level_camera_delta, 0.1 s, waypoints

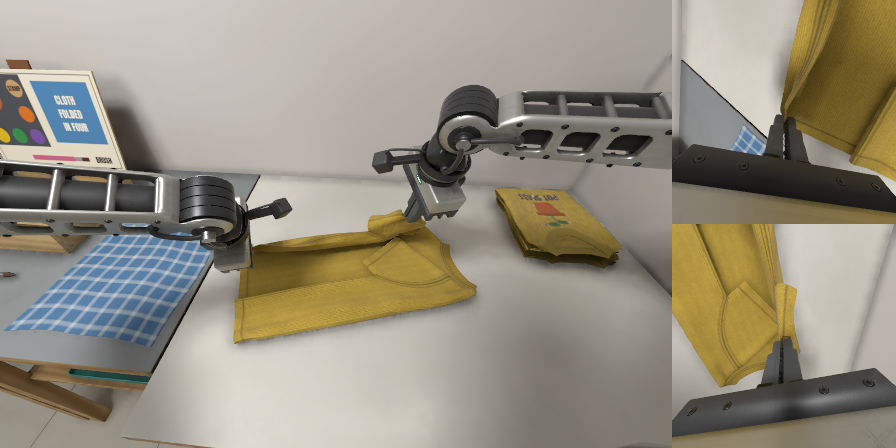R 143 322 374, -6 95 30, -20 -30 93, 2. L -173 384 341, -10 88 46, 18 47 -86, 4. Base. Head -12 43. Camera 1229, 0 68 73, 100 0 0

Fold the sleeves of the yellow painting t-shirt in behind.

R510520470508500502501 L502506490513500503501 B500500500 E501497
